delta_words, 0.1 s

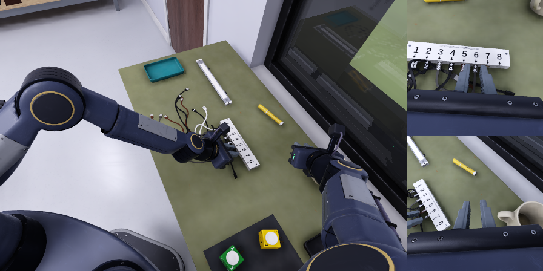R 302 551 318, 9 67 74, 99 0 -12, 17. L 121 662 361, 67 67 32, 43 0 -90, 17. Camera 702, 2 84 54, 100 -3 0

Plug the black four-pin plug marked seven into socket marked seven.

R left 30 down 8 away 23 ccw 6 L left 36 up 23 away 9 ccw 1
